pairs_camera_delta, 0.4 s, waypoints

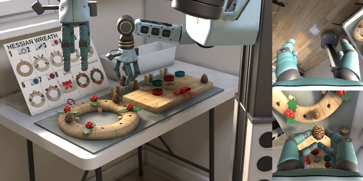R -34 -41 1782, 2 93 37, -61 -28 74, 27, tips 19 -20 130, 19 23 131, -19 5 126, -19 -6 126. L -133 -79 1031, 1 93 37, -5 -37 93, 112, tips 19 66 131, 19 -66 131, -19 -66 131, -19 66 131. Base. Camera 754, -1 -93 -37

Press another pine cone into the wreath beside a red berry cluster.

R: position x=-172 y=+24 z=-49 rotation rx=+0.5 ry=-0.5 rz=+0.7 grip=-15 thumb thumb_x=+0 thumb_y=+16 thumb_z=-6 index index_x=+0 index_y=-27 index_z=-11 middle middle_x=+0 middle_y=-9 middle_z=-5 ring ring_x=+0 ring_y=+9 ring_z=-5 | L: position x=+0 y=+0 z=+0 rotation rx=+0.1 ry=+0.0 rz=+0.0 | base forward=+0 left=+0 turn_left=+0.0
